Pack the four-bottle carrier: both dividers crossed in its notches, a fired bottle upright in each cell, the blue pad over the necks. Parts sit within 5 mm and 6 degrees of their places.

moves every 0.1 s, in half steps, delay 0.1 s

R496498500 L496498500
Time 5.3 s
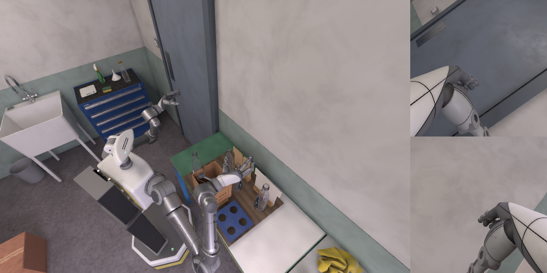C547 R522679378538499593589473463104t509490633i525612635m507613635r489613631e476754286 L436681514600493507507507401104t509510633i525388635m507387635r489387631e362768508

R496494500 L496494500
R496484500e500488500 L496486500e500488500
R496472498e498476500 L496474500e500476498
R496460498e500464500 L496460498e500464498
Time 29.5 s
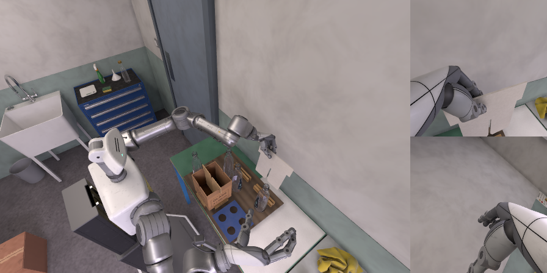C547 R531639293564499577574473439104t509490633i525612635m507613635r489613631e460713219 L560674381526587457415500448000t517457634i524442636m507442634r489443631e453656436

L458426506499526497500t502478491
L449454511498532499500t502478491
L446480509498536499500t501478491
L445494506498538499500t501479491
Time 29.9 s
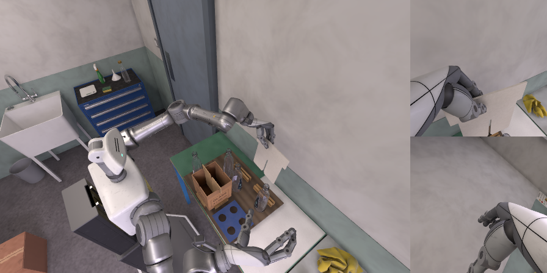C547 R531638293564499577574473439104t509490633i525612635m507613635r489613631e460713219 L551660382518586453406500466000t517457634i524442636m507442634r489443631e448654445

L447498507498538499500t501479492m499505498
L447500507498538499500t501479492
L445500506498540499500t501479491
L444500508500540500500t501478491e483514528
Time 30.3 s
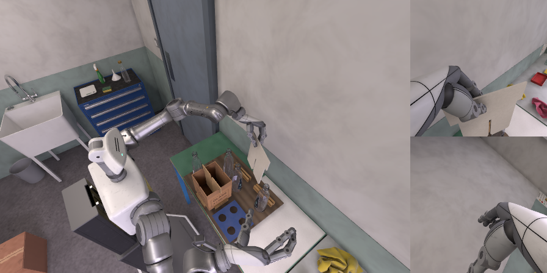C547 R531639293564499577574473439104t509490633i525612635m507613635r489613631e460713219 L540660383505586449400502493000t517457634i524442636m506442635r489443631e444658453

L444500508500538500500t501478491
L445500506498538499500t501479491
L446500505498538499500t501479491
L445502506498538499500t501479491
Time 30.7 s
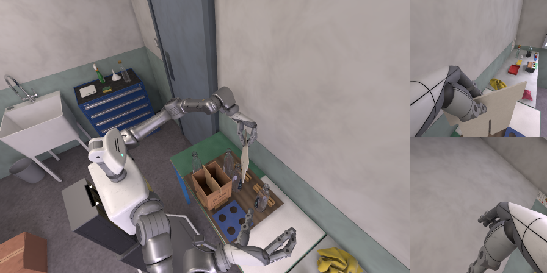C547 R531639293564499577574473439104t509490633i525612635m507613635r489613631e460713219 L528660384491586449403503522000t517457634i524442636m506442635r489443631e441661459

L445500506500538500500t501479491
L447500507500538500500t500479491
L446500505497540501500t500479491
L446502505497540501500t500479491
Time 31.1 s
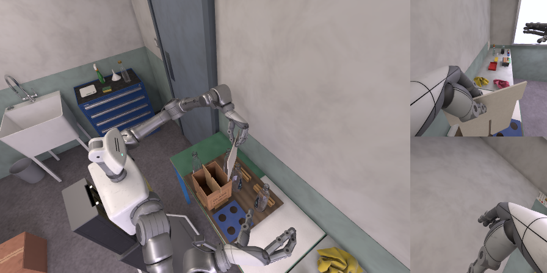C547 R531639293564499577574473439104t509490633i525612635m507613635r489613631e460713219 L516660386478586453413504549000t517457634i524442636m506442635r489443631e440665461

L446502505500538500500t500479491
L446500505500538500500t500479491
L444500504500538500500t500479491
L444502504500538500500t500479491r500501500
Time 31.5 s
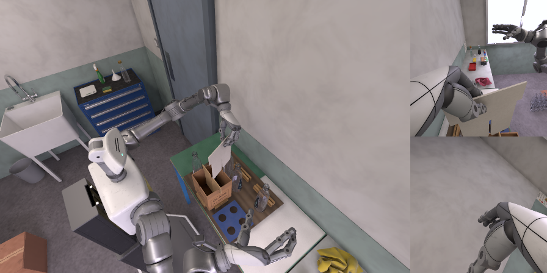C547 R531639293564499577574473439104t509490633i525612635m507613635r489613631e460713219 L505660387468586460428505569000t517457634i524442636m506442635r489443631e440667461

L446508503500538500500t500479491
L460536502499528502500t499479491
L473566501499518502500t499479491r500503499
L484570502499510502500t499479491
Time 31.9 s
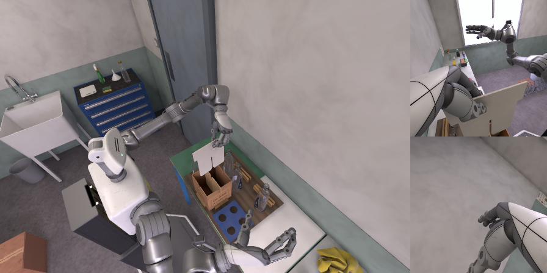C547 R531639293564499577574473439104t509490633i525612635m507613635r489613631e460713219 L495663388459586469448506585000t517457634i524442636m506442635r489443631e440671461

L493556501t499479491e496536505
L496530500t499479491e496514505
L496510498t499479491i498515493e500504500
Lt499479491
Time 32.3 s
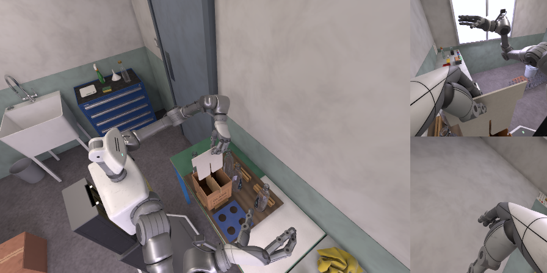C547 R531639293564499577574473439104t509490633i525612635m507613635r489613631e460713219 L493675388457585470451506587000t517457634i524442636m506442635r488443631e439679463

Lt499479492
L497500503t499479492i498514494
L494512504t499479491
L492528503499500497500t498479491
